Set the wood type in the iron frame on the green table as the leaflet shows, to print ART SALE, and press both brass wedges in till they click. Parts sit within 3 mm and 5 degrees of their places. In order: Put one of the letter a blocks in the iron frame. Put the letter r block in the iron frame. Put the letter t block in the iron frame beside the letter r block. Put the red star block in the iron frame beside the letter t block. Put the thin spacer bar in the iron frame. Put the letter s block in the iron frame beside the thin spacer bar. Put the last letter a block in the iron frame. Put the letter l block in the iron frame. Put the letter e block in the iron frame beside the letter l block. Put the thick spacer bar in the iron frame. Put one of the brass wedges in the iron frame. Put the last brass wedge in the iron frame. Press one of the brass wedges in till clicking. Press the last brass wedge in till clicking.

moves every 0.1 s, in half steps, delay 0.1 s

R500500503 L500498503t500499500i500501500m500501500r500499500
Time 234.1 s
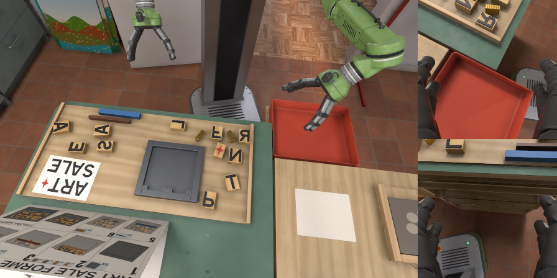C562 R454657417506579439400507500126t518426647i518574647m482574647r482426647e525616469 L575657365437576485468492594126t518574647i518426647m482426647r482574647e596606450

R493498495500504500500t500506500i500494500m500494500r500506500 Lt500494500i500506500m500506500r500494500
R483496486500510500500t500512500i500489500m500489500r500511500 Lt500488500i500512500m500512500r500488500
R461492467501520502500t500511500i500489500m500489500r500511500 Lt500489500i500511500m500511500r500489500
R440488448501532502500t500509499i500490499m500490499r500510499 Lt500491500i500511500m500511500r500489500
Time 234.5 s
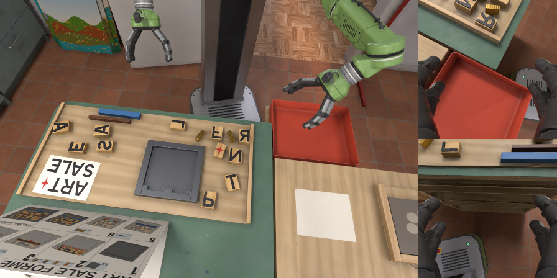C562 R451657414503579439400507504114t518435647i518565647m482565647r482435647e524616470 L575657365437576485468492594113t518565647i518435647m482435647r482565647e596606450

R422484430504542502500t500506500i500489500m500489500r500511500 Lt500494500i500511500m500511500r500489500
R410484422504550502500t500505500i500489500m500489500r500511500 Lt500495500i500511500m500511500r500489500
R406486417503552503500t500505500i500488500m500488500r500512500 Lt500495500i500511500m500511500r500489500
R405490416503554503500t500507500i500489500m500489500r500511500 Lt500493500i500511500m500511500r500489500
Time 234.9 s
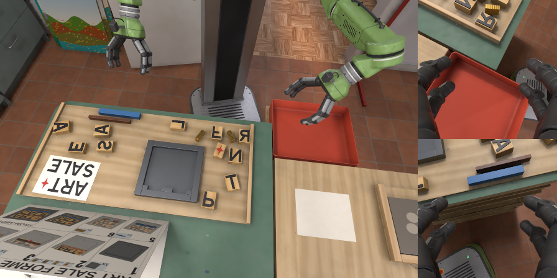C562 R435654400484581443406506534092t518444647i518552647m482552647r482448647e512620473 L575657365437576485468492594092t518556647i518449647m482449647r482551647e596606450

R406494414503554503500t500508500i500489500m500489500r500511500 Lt500492500i500511500m500511500r500489500
R406498414504554502500t500508500i500488500m500488500r500512500 Lt500492500i500505500m500505500r500495500
R406504417504552502500t500509500i500495500m500495500r500505500 Lt500491500i500505500m500505500r500495500
R406508417504552502500t500509500i500495500m500495500r500505500 Lt500491500
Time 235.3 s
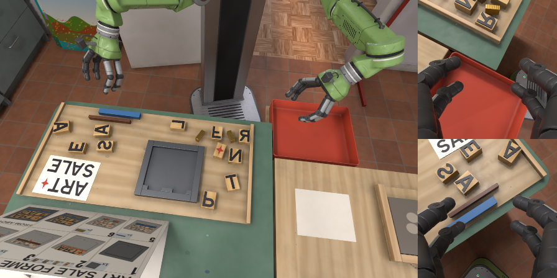C562 R415654382465583456425504566069t518453647i518538647m482538647r482462647e493622464 L575657365437577485468492594072t518546647i518459647m482459647r482541647e596606450

R406516417504552502500t500509500i500497500m500497500r500503500 Lt500501500i500504500m500504500r500496500
R406520417503554500500t500501500i500496500m500496500r500504500 Lt500497499i500511498m500511498r500489498
R411522421503552500500t500504499i500490498m500490498r500510498 Lt500499500i500501500m500501500r500499500
R418522425503548500500t500501500i500499500m500499500r500501500 Lt500493499i500505499m500505499r500495499
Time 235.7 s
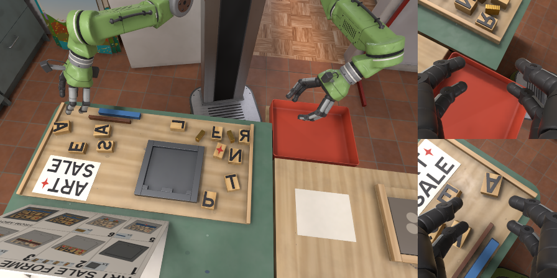C562 R395658365452584474454502589057t518461647i518534647m482534647r482466647e475619444 L575657365437577485467492594059t518541647i518467646m482467646r482533646e596606450

R435518442503538500500t500505499i500496499m500496499r500504499 L501500502t500498500i500495501m500495501r500505501
R456510464501526502500t500503501i500504501m500504501r500496501
R479504484500514500500t500502500
R493500498 Li500498500m500498500r500502500
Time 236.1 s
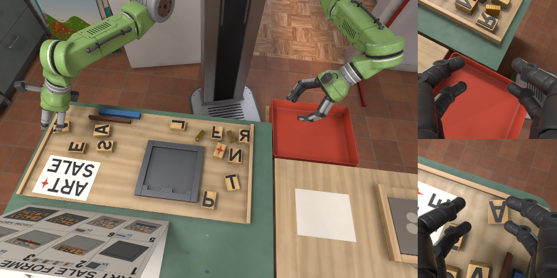C562 R383662354448585488476500597050t518466647i518532646m482532646r482468646e463610425 L575657365438577485468492594059t518538646i518463647m482463647r482537647e596607450

hold
hold
hold
hold
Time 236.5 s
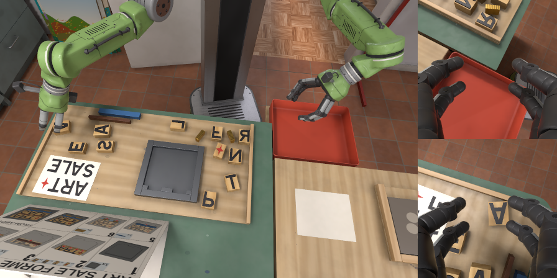C562 R382662355448585488477500597052t518466646i518534647m482534647r482466647e462609424 L575657365437577485468492594061t518538646i518462647m482462647r482538647e596606450

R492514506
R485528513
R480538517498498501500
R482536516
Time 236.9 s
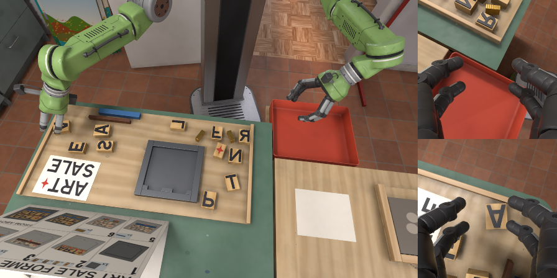C562 R380666356448585488477500597052t518466646i518534647m482534647r482466647e461610424 L575657365437577485468492594061t518538646i518462647m482462647r482538647e596606450

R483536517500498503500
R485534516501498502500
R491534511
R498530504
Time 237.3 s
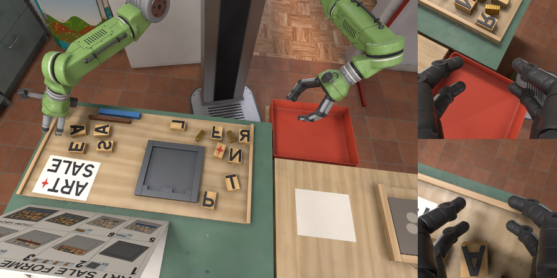C562 R376674358448584488476499597052t518466646i518534647m482534647r482466647e459611425 L575657365437577485468492594061t518538646i518462647m482462647r482538647e596606450

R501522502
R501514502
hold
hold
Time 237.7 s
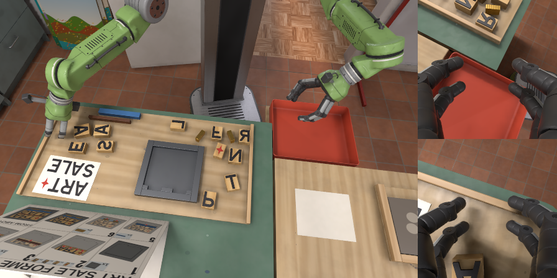C562 R376679358448584487476499597052t518466646i518534647m482534647r482466647e458610424 L575657365437577485468492594061t518538646i518462647m482462647r482538647e596606450

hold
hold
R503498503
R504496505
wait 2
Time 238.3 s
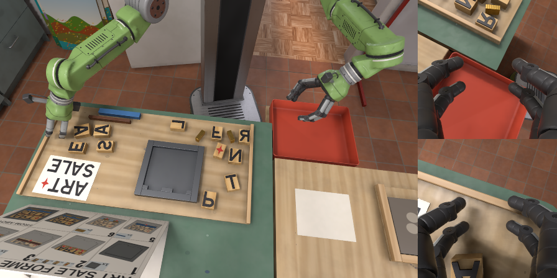C562 R376679359448584487476499597052t518466646i518534647m482534647r482466647e458611424 L575657365437577485468492594061t518538646i518462647m482462647r482538647e596606450

hold
R500484503
R501470502
R501456502
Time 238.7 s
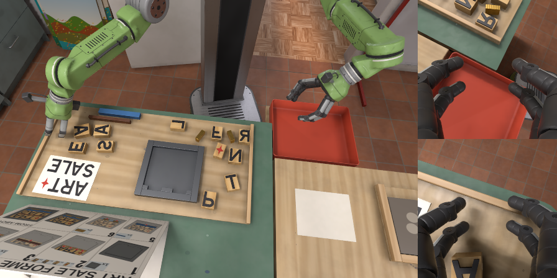C562 R376677359447584487476500597052t518466646i518534647m482534647r482466647e458611424 L575657365437577485468492594061t518538646i518462647m482462647r482538647e596606450

R503450503e504502505
R503458503e503502503
R503474503e500500500
R501486502
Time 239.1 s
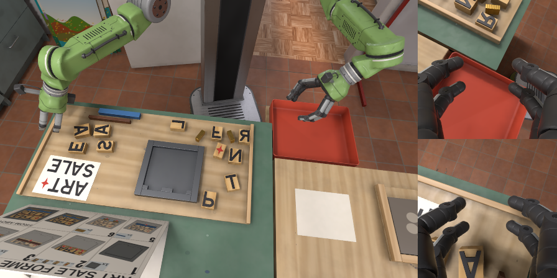C562 R376669359447584487476500597052t518466646i518534647m482534647r482466647e459611426 L575657365437577485468492594061t518538646i518462647m482462647r482538647e596607450

R500492503
R500496503
hold
hold
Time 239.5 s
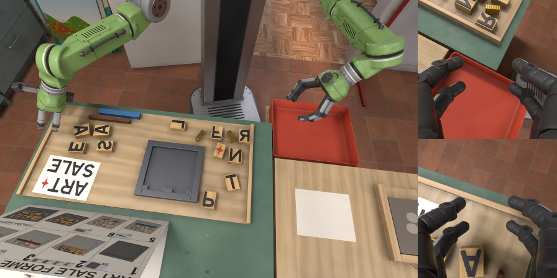C562 R376668359448584487476499597052t518466646i518534647m482534647r482466647e459611425 L575657365437577485468492594061t518538646i518462647m482462647r482538647e596607450

hold
R518494500
R536492496499498498500
R563496491
R581502487499498498500
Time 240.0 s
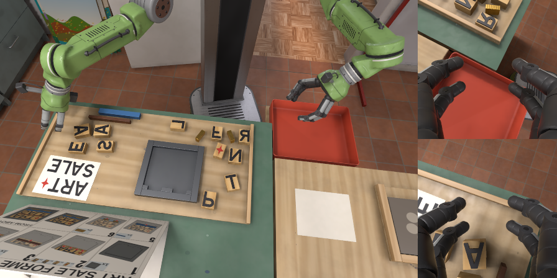C562 R380667358448584486475500597052t518466646i518534647m482534647r482466647e461612426 L575657365438577485468492594061t518538646i518462647m482462647r482538647e596607450

R575508489
R550510494502498499500
R524506498
hold
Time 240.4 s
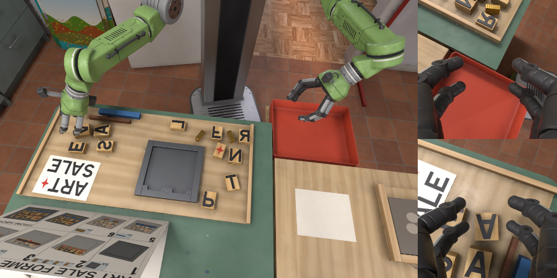C562 R394669356449585486474500596052t518466646i518534647m482534647r482466647e469615429 L575657365437577485468492594061t518538646i518462647m482462647r482538647e596607450

R501498502499500498500
hold
hold
R503518503
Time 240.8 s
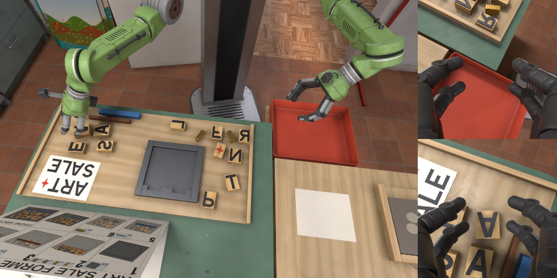C562 R394669355449585486474500596052t518466646i518534647m482534647r482466647e469615429 L575657365438577485468492594061t518538646i518462647m482462647r482538647e596607450

R501538502
R501544502
R501534502
R501522502
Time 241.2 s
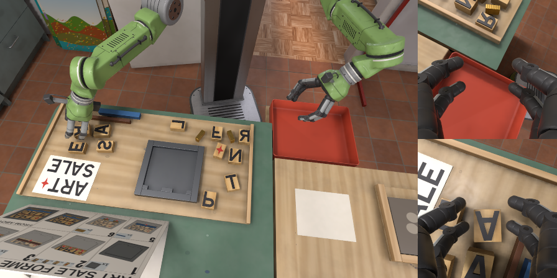C562 R394677355449585486474500597052t518466646i518534647m482534647r482466647e468616428 L575657365437577485468492594061t518538646i518462647m482462647r482538647e596607450

R503514503
hold
R503500503
hold
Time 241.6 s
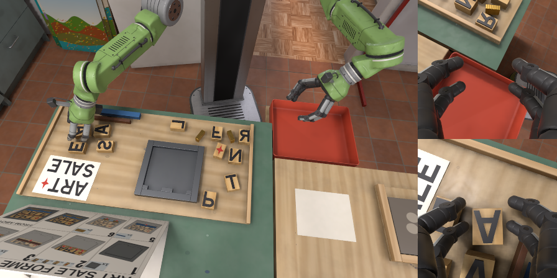C562 R394679355449585486474500596052t518466646i518534647m482534647r482466647e468616428 L575657365437577485468492594061t518538646i518462647m482462647r482538647e596607450

R500498503500502500500
hold
hold
Rt500502500i500497500m500497500r500503500
Rt500505500i500495500m500495500r500505500
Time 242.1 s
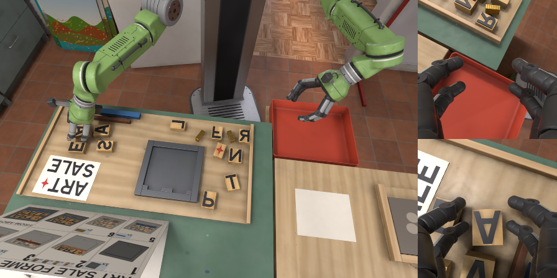C562 R394680355449585486475500597052t518466646i518534647m482534647r482466647e468616428 L575657365437577485468492594061t518538646i518462647m482462647r482538647e596607450

Ri500495500m500495500r500505500
Rt500505500i500495500m500495500r500505500
Rt500502500i500497499m500497499r500503499
Rt500505499i500491498m500491498r500509498
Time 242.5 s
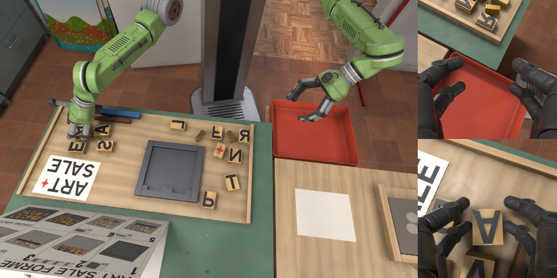C562 R394679355449585486475500597041t518472646i518528647m482528647r482472647e468616428 L575657365437577485468492594061t518538646i518462647m482462647r482538647e596607450

Rt500508498i500487496m500487496r500513496
R501496502t500508498i500488497m500486496r500514496
R503492503t500498501i500506501m500500501r500501500
R503482503i500510503m500500501r500500501
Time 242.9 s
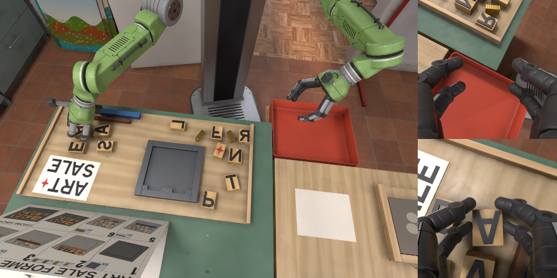C562 R394679355449585487475500597021t518479645i518516644m482527646r482473646e468616428 L575657365437577485468492594061t518538646i518462647m482462647r482538647e596607450

R503472503
R504458499500498500500
R512450498501496502500m500498499
R533456493500488500500t500499500r500502499
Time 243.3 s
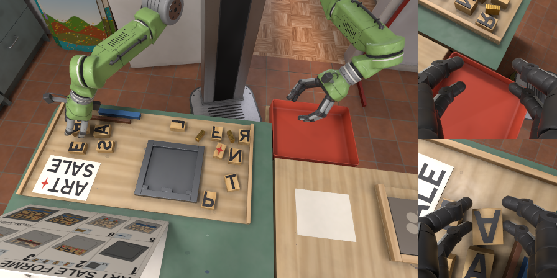C562 R394673355449585486474500596036t518474646i518526647m482528647r482472647e469616429 L575657365437577485468492594061t518538646i518462647m482462647r482538647e596607450

R558468488500480500500m500497499r500503499
R586476477500470500500
R606478470500462500500
R616480470500458500500
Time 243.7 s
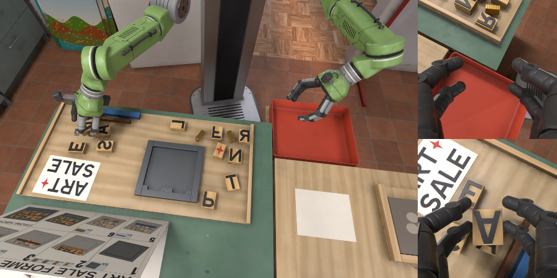C562 R408667351452585478458500591037t518473646i518527647m482528647r482472647e474617432 L575657365438577485468492594061t518538646i518462647m482462647r482538647e596607450

R617482468500458500500m500497499r500503499
R617486468500458500500
R619490467500456500500m500496499r500504499
R619496467499456498500
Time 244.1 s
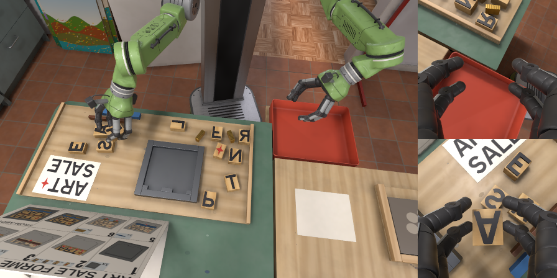C562 R432664344460585465433499574037t518473646i518527647m482528646r482472647e482619438 L575657365437577485468492594061t518538646i518462647m482462647r482538647e596607450

R619500467500456497500
R617506468500458497500
R619510467500456500500
R620516468500456500500m500496500
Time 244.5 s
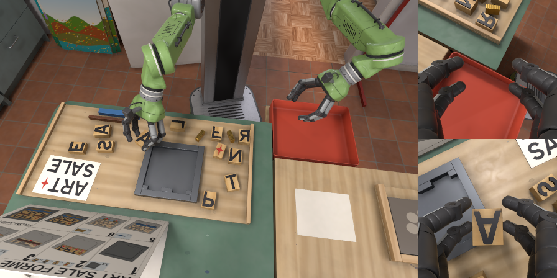C562 R460665336474585454412499547037t518473646i518527647m482528646r482472647e488620441 L575657365437577485468492594061t518538646i518462647m482462647r482538647e596607450

R619518470499456498500m500495500r500505500
R610518472500460497500
R599518474500464497500m500495499 L500498503
R575512480499472498500r500505499
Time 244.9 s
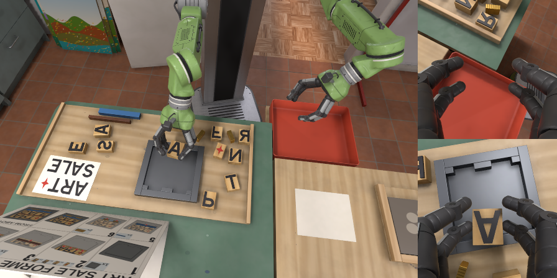C562 R480668330487585449403499524037t518473646i518527647m482527647r482473647e490621440 L575657365437577485468492594061t518538646i518462647m482462647r482538647e596607450

R548508488499482498500
R521504497
Rr500506498
R500498503
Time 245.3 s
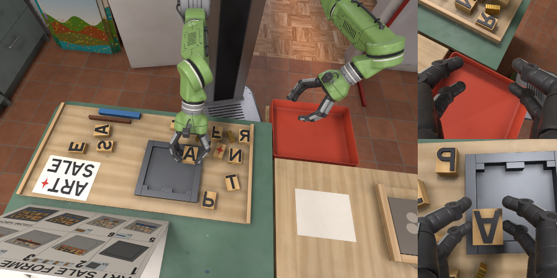C562 R489670328493585448401500513037t518473646i518527647m482527647r482473647e492620438 L575657365437577485468492594061t518538646i518462647m482462647r482538647e596607450

Rm500495498
Rm500494498
hold
hold
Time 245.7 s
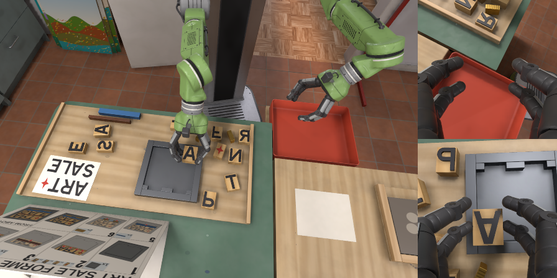C562 R489670328493585448401500513037t518473646i518527647m482527647r482473647e492620438 L575657365437577485468492594061t518538646i518462647m482462647r482538647e596607450

R498500501
hold
Rm500494499
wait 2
R494514505498496488500
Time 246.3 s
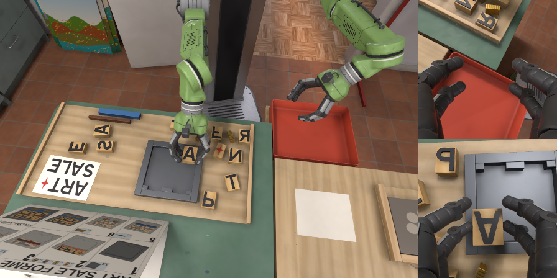C562 R489670327493585448401500513037t518473646i518527647m482527647r482473647e492620438 L575657365437577485468492594061t518538646i518462647m482462647r482538647e596607450

R490530506497496479500m500493498r500506498
R485536507497498471500
R488530505495500473500
R498520507497500481500m500493499
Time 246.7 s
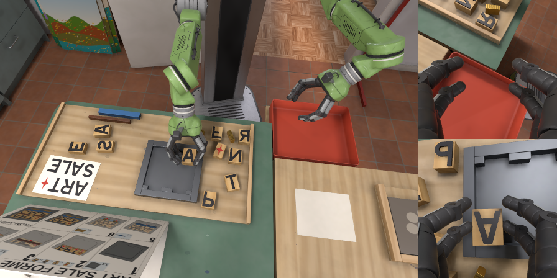C562 R487677328509584446402517511037t518473646i518527647m482527646r482473646e489622439 L575657365437577485468492594061t518538646i518462647m482462647r482538647e596607450

R506508508r500507499
R509500508
hold
hold
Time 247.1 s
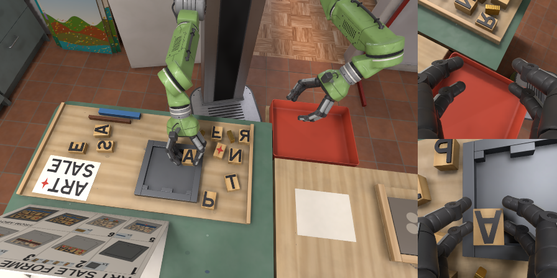C562 R488678329511583445403521511037t518473646i518527647m482528647r482474646e489622440 L575657365437577485468492594061t518538646i518462647m482462647r482538647e596607450

Rm500491498
Rt500497500i500503500m500494498r500502499
Rt500493500i500507500m500499499r500496499
Ri500507500m500500499r500495499
Rm500501499r500494500
Rr500495501
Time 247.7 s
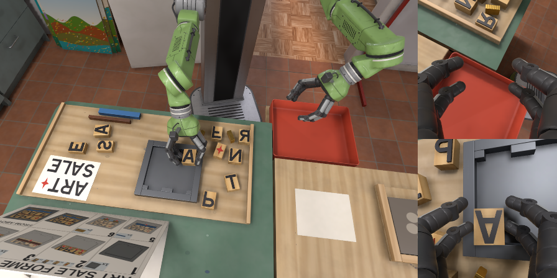C562 R488678329511583446403521511050t518467646i518533647m482530646r482471646e489622440 L575657365437577485468492594061t518538646i518462647m482462647r482538647e596607450

Rm500501500r500496501
Rm500502500 L503498503
R498488501m500503501 L515496503500494500500
R500476503 L534494503499486498500
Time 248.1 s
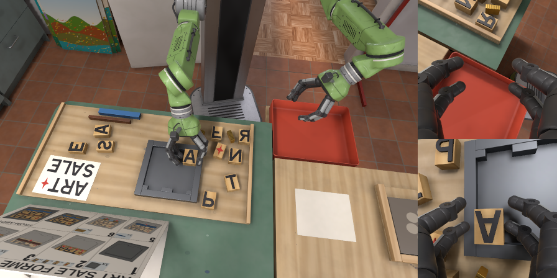C562 R489678329511583446403521511051t518466646i518534647m482531646r482467647e489622440 L575657365437577485468492594061t518538646i518462647m482462647r482538647e596607450

R503464503498498501500 L566488507499472496500
R511458507498494501500m500501500 L594484509500460494500
R534462515501486502500 L617480511500450494500
R559472526501474502500 L627482513500446494500
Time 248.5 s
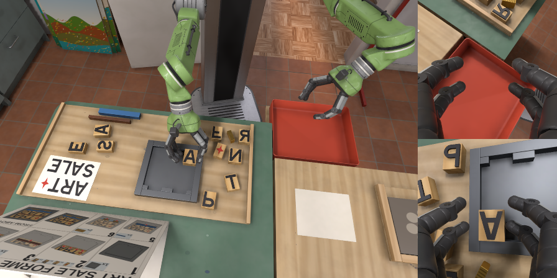C562 R489672329512583445402520509052t518466646i518534647m482533647r482466647e489621441 L588655365443578474451493587061t518538646i518462647m482462647r482538647e598607455

R586480537501462504500 L628486517502446493500
R607482543500452506500 L628488520503444495500
R617482548500448506500 L626492527503444495500
R619484551498446504500 L622496532505444493500
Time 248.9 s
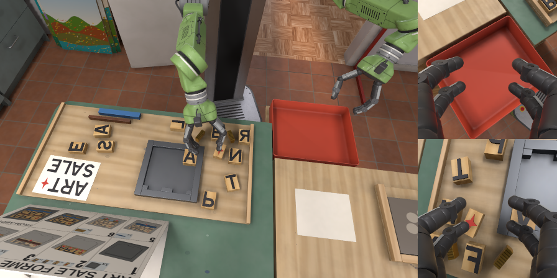C562 R506667336522584450403517485052t518466646i518534647m482534647r482466647e492621445 L614652368459580456422494562061t518538646i518462647m482462647r482538647e600607462

R619484551498446504500 L620498539505444493500
R619486551498444504500 L617502545505444493500
R619488551498444504500 L615508552505444493500
R621492552498444504500 L613512556506442495500
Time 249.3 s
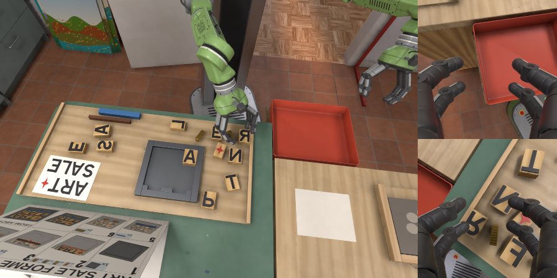C562 R531664346536584460414512450052t518466646i518534647m482534647r482466647e494621447 L640652375482583447404496527061t518538646i518462647m482462647r482538647e601607467

R619496553497446503500 L611516563506442495500
R619500553497446503500 L608518565506444495500
R618502555498446501500 L601520566507448496500
R618504555497444500500 L590518563506452498500
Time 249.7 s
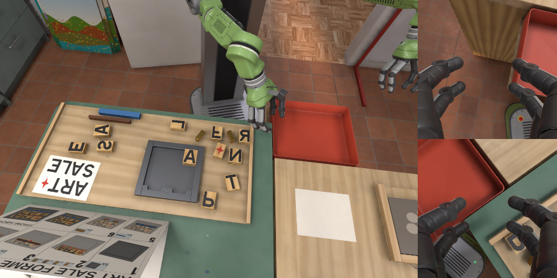C562 R556663357545585473439508421052t518466646i518534647m482534647r482466647e499620445 L664655387505585447401498487061t518538646i518462647m482462647r482538647e602608470

R618508555496446501500 L566516549506464498500
R618510555496446501500 L542510530503476497500
R618512555494446500500 L520502514
R614512553494446500500
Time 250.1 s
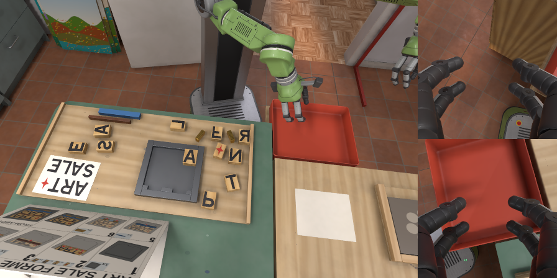C562 R584665370551585492478504403052t518466646i518534647m482534647r482466647e509617438 L679659397519586453408499461061t518538646i518462647m482462647r482538647e604608470

R605514552496448498500
R596512547496454498500
R570508535496466498500
R545504522499478498500
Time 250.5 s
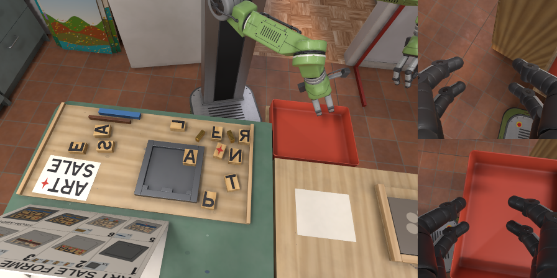C562 R603668380552585506509501400052t518466646i518534647m482534647r482466647e518614433 L680659398520586454408500461061t518538646i518462647m482462647r482538647e604608470

R518502511
R504498505
R497498503499500498500
hold
